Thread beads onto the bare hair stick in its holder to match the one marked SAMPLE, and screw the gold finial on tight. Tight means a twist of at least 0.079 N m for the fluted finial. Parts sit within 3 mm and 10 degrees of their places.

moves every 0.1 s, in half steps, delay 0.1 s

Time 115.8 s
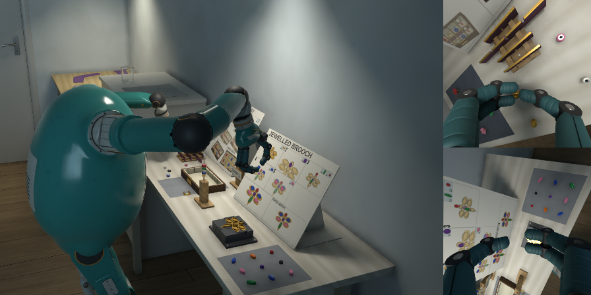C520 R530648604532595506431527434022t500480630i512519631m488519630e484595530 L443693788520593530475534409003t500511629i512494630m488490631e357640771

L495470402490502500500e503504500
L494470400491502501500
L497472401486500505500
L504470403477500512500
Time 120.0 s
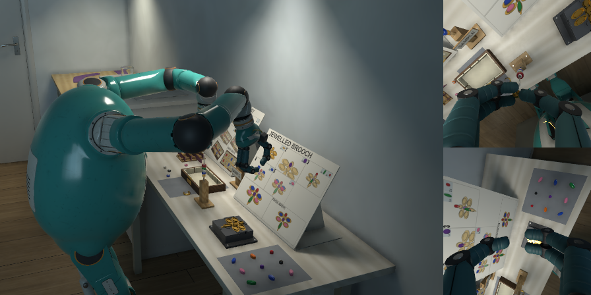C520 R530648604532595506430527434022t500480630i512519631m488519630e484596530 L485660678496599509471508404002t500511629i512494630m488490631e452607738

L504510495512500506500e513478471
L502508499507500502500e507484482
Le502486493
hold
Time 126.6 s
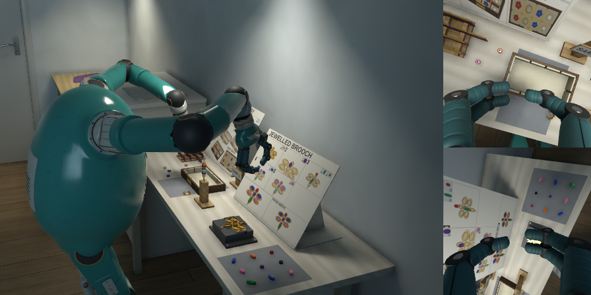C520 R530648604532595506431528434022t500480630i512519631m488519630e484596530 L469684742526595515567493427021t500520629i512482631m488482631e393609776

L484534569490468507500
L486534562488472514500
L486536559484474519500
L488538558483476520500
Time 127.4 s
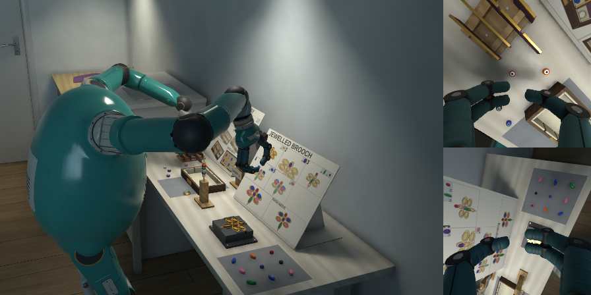C520 R530648604532595506431527434022t500480630i512519631m488519630e484596530 L463701768502600501591499458021t500520629i512482631m488482631e393615776

hold
hold
L500500500
hold
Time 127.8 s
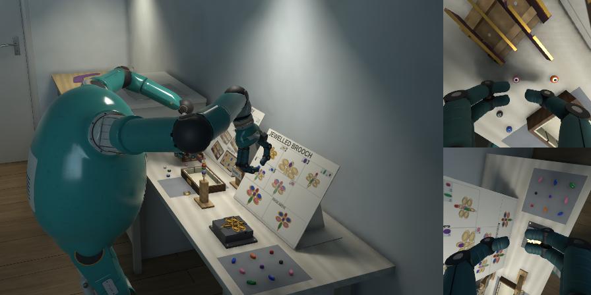C520 R530648604532595506431527434022t500480630i512519631m488519630e484596530 L462704769500600500591500460021t500520629i512482631m488482631e394616776

hold
L502518503
L502534506
L501540504
L501536502
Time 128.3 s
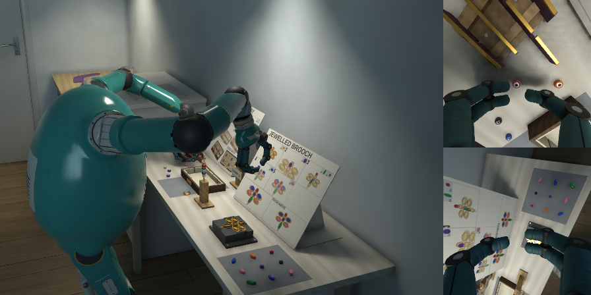C520 R530648604532595506430527434022t500480630i512519631m488519630e484596530 L463709770500600500591500460021t500520629i512482631m488482631e395618776

L500530500
L500520500
L500514500
L500510500
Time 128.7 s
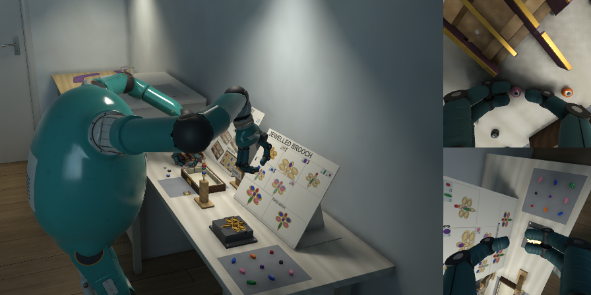C520 R530648603532595506431528434022t500480630i512519631m488519630e484596530 L463714770500600500591500460021t500520629i512482630m488482630e396621776

hold
Lt500500501
Lm500499501
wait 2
Lt500495501i500504501m500504501
hold
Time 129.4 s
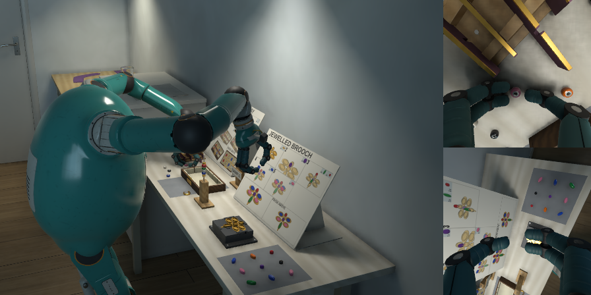C520 R530648603532595506430527434022t500480630i512519631m488519630e484596530 L463714770500600500591500460021t500519629i512482630m488481630e397622776

Li500504501m500504501
Lt500497501i500504501m500504501
Li500504501m500504501
Lt500498500i500505500m500504500
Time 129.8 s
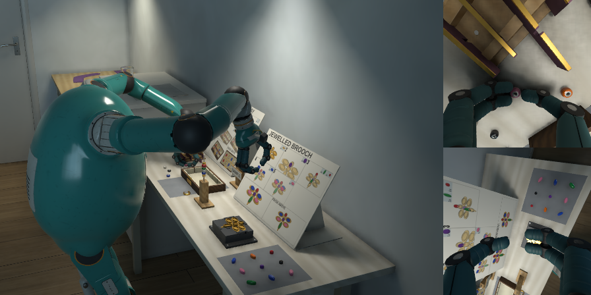C520 R530648603532595506430527434022t500480630i512519631m488519630e484596530 L463714770500600500591500460011t500514629i512486630m488486630e397622776

Lt500497500i500505500m500505500
Lt500502500i500499500
Lm500504501
Lt500499500i500501500m500499500
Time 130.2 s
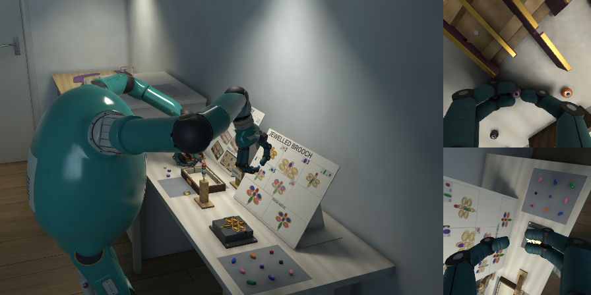C520 R530648603532595506431527434022t500480630i512519631m488519630e484596530 L463714770500600500591500460007t500514628i512489630m488491630e397622776

Lt500499501m500498501
Li500501501
Lm500499501
hold
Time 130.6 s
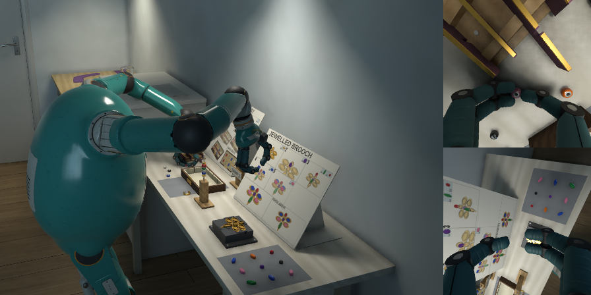C520 R530648603532595506431527434022t500480630i512519631m488519630e484596530 L463714770500600500591500460007t500513629i512489630m488490630e397622776

hold
L497502500
L497494500
L499478498e498480501
L502460493502500499500i500502500m500501500
L506446474507500490500t500498499i500502499
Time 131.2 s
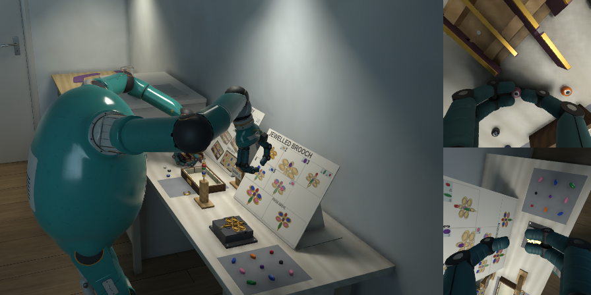C520 R530648604532595506431527434022t500480630i512519631m488519630e484596530 L463712770500600500591500460008t500514630i512489631m488490630e396620776

L507442455514500482500
L510444443518500477500
L513450433517500473500
L515452425513500473500
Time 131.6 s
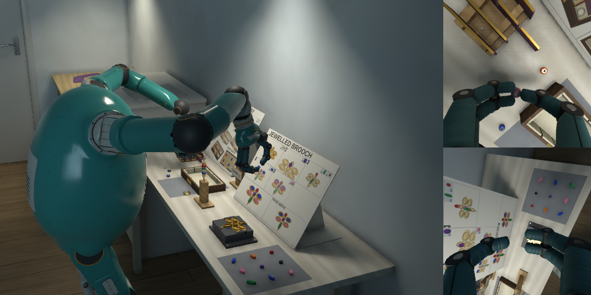C520 R530648604532595506431528434022t500480630i512519631m488519630e484596530 L465699759515598511591491459007t500513629i512490631m488490630e391612777

L515452419508500477500
L519452414501500487500
L521452413494500495500
L522454412492502499500e552492489
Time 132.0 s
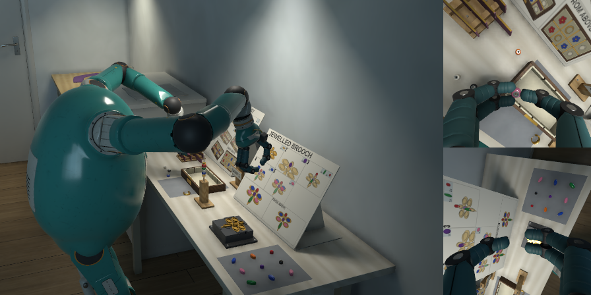C520 R530648604532595506431527434022t500480630i512519631m488519630e484596530 L468689744528595515589480458007t500513629i512490631m488490630e393611776

L521454413492502499500e558490488
L521452413492502499500e560490484
L521456413492502499500e563494481
L522450412490502497500
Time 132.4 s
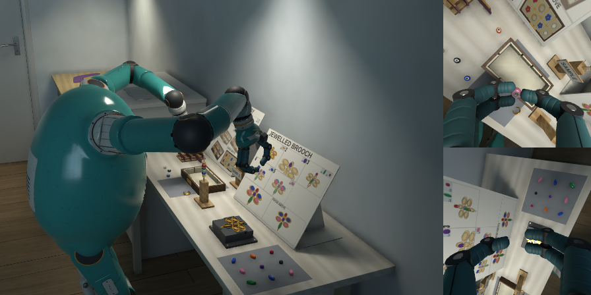C520 R530648604532595506430527434022t500480630i512519631m488519630e484596530 L472679725529595509588477459007t500513629i512490631m488490630e405610774

L518456413490500500500
L522452415491500504500
L524452413491502511500
L524456413493502520500
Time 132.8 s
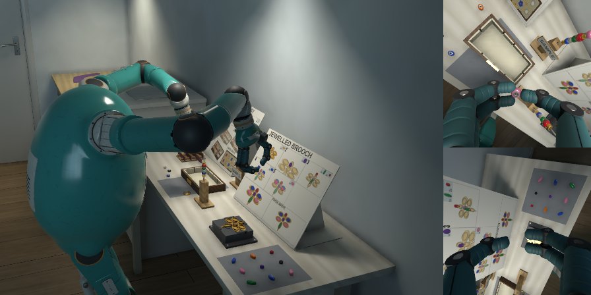C520 R530648604532595506430527434022t500480630i512519631m488519630e484596530 L478667703528596502588475460007t500513629i512490631m488490630e425607765

L524458413494500529500
L523466419496500532500e585476426
L520474426498502528500
L516488444500502520500
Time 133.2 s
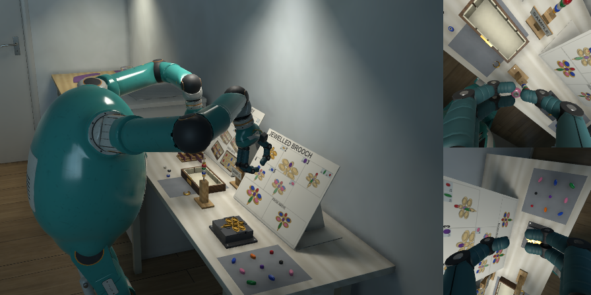C520 R530648604532595506430527434022t500480630i512519631m488519630e484596530 L481659687510599499591490460007t500513629i512490631m488490630e439603753

L510502463501500512500
L504506482
hold
hold
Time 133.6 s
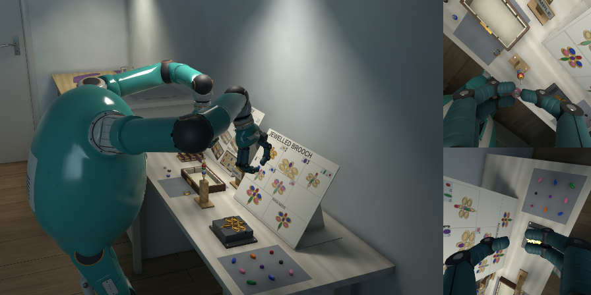C520 R530648604532595506431527434022t500480630i512519631m488519630e484596530 L483658678500600500592500460007t500513629i512490631m488490630e447602744

hold
hold
L509510496
L514518492
L511522495
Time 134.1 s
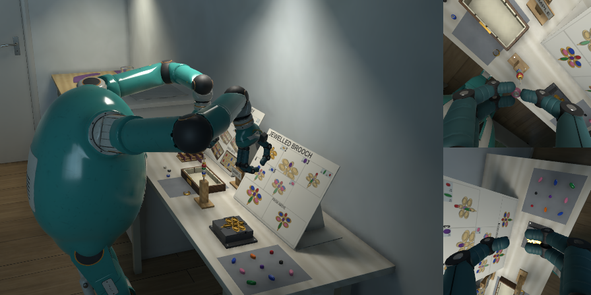C520 R530648604532595506431527434022t500480630i512519631m488519630e484596530 L485660677500600500592500460007t500513629i512490631m488490630e448604743

L504520499
L500516500
L500512500
L500510500
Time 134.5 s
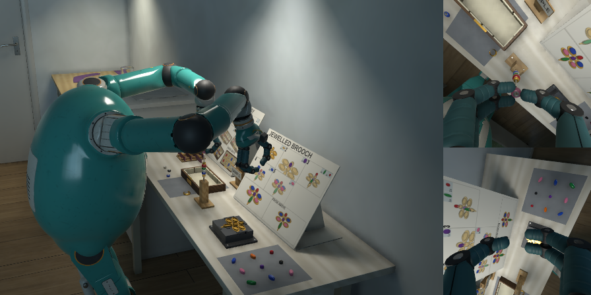C520 R530648604532595506431527434022t500480630i512519631m488519630e484596530 L486663677500600500592500460007t500513629i512490630m488490630e449605742

L500510500
L500510500
hold
L500502500
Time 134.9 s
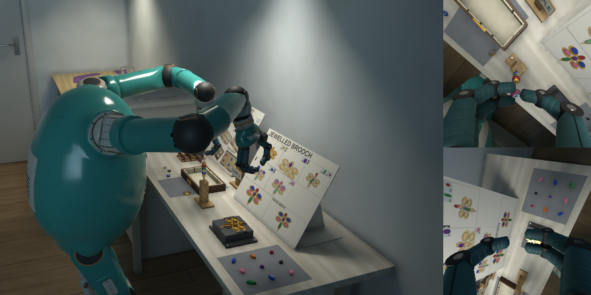C520 R530648604532595506430527434022t500480630i512519631m488519630e484596530 L486665677500600500592500460006t500513629i512490630m488490631e449606742

hold
hold
L500500503493500500500
L500500503486500501500
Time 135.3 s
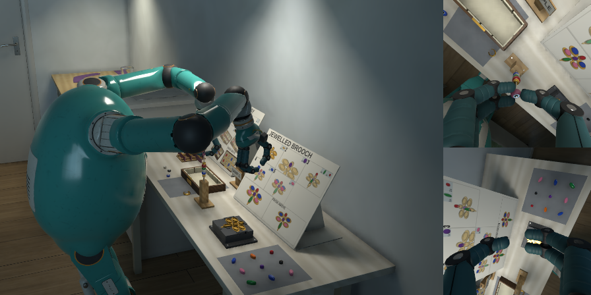C520 R530648603532595506431527434022t500480630i512519631m488519630e484596530 L486665677500600498592499460006t500513629i512490630m488490631e448607743

L500500503477500499500
L500500503470500500500
L501500504468500501500
L502500503468500501500
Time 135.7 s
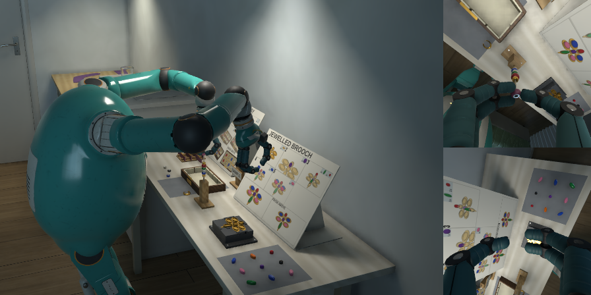C520 R530648604532595506431527434022t500480630i512519631m488519630e484596530 L486665677500598478592491461006t500513629i512490630m488490631e442612751

L502502503470500500500
L501502504474500499500
L500502503483500500500
L500502500488500501500
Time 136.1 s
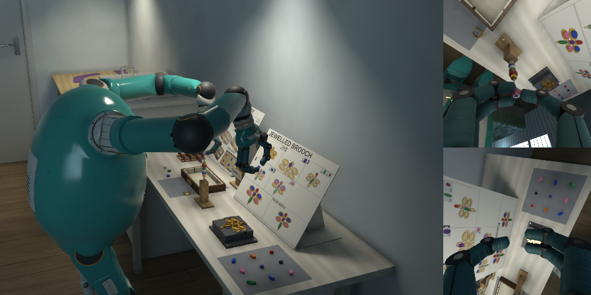C520 R530648604532595506431527434022t500480630i512519631m488519630e484596530 L486665677500592461592485463006t500513629i512490630m488490631e438618756

hold
L500504500
hold
hold
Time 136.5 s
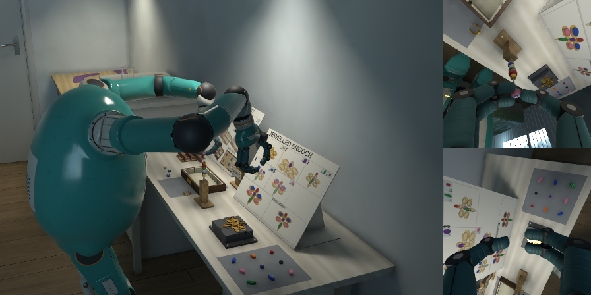C520 R530648604532595506431527434022t500480630i512519631m488519630e484596530 L486666677499591458592484463006t500513629i512490630m488490631e436620757

L500502500
hold
L500502500
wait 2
L500506500
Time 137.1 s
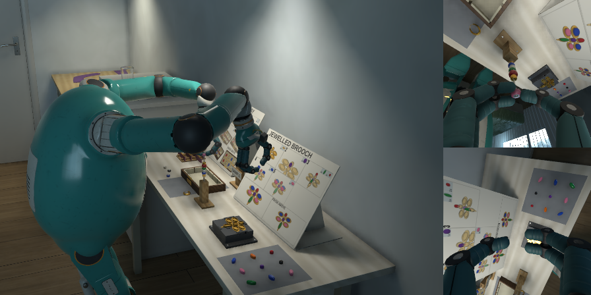C520 R530648604532595506431527434022t500480630i512519631m488519630e484596530 L486666677499591458592484463006t500513629i512490630m488490631e436620757

L500514500
L500520500
L500522500
L500520500
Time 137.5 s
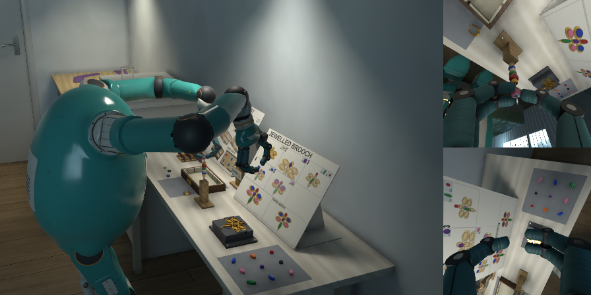C520 R530648604532595506431527434022t500480630i512519631m488519630e484596530 L486670677499591458592484463006t500513629i512490630m488490631e436622757

L500514500
L500508500
hold
hold
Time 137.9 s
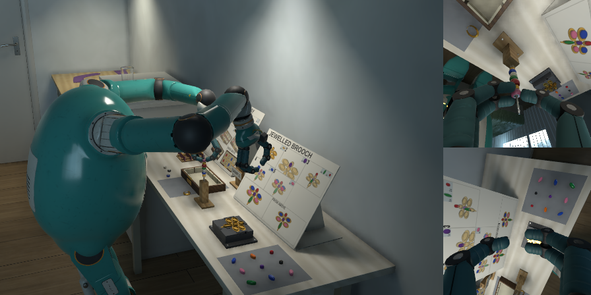C520 R530648604532595506431527434022t500480630i512519631m488519630e484596530 L486672677499591458592484463007t500513629i512490630m488490631e436623757

hold
hold
hold
hold
Lt500499500i500501500
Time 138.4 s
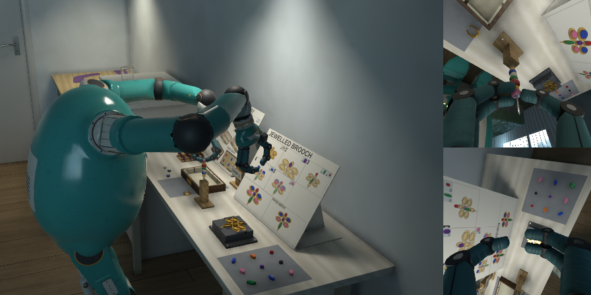C520 R530648604532595506431527434022t500480630i512519631m488519630e484596530 L486672677499591458592484463007t500513629i512490630m488490631e436623757

Lt500501500i500499500m500499500
Lt500502500i500498500m500497500
Lt500504500i500496500m500496500
Lt500505500i500495500m500495500
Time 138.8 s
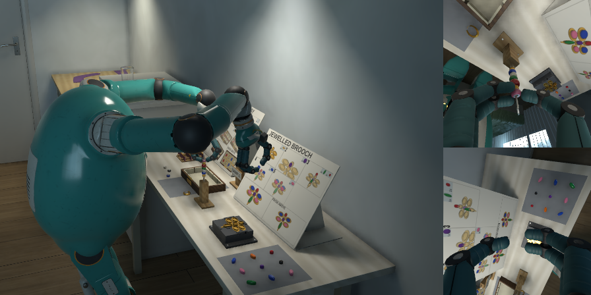C520 R530648604532595506431527434022t500480630i512519631m488519630e484596530 L486672677499591458592484463011t500515629i512488630m488488631e436623757

Lt500503500i500495500m500495500
hold
hold
hold
hold
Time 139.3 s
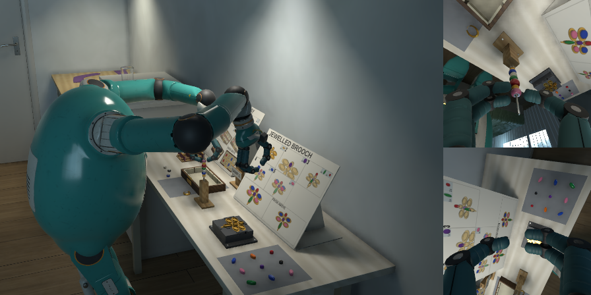C520 R530648604532595506431527434022t500480630i512519631m488519630e484596530 L486672677499591458592484463019t500518629i512483630m488483631e436623757

hold
L500496500
L500478500
L498458501
L494444512503498500500
L486440525
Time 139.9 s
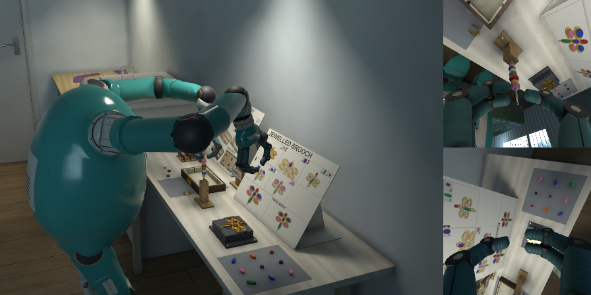C520 R530648604532595506431527434022t500480630i512519631m488519630e484596530 L485666677499591458592484463019t500518629i512483630m488483631e435619758

L472468553506498498500
L457504576512496496500
L449526587516492491500
L451534585518492487500
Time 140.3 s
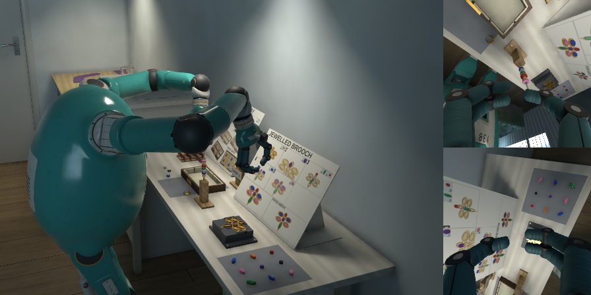C520 R530648604532595506431527434022t500480630i512519631m488519630e484596530 L480661688502593463592484465019t500518629i512483630m488483631e427615764

L451538583520492490500
L453540581521492495500e424484528
L454540583522492499500
L454540583523492501500
